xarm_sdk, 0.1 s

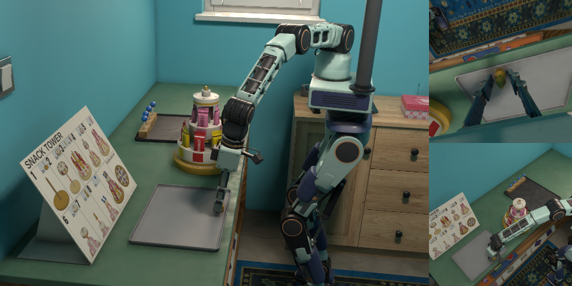R 298 649 798, 17 3 -99, -13 99 1, 42. Base. Camera 4 1904 1518, 22 -90 -39, -97 -25 2
arm.set_servo_cartesian([298.0, 648.8, 798.3, 179.6, 9.7, -172.6])
arm.set_gripper_position(258)
base.move(0.0, 0.0, 0.0)

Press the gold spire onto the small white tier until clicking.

arm.set_servo_cartesian([298.0, 648.8, 798.3, 179.5, 9.7, -172.6])
arm.set_gripper_position(98)
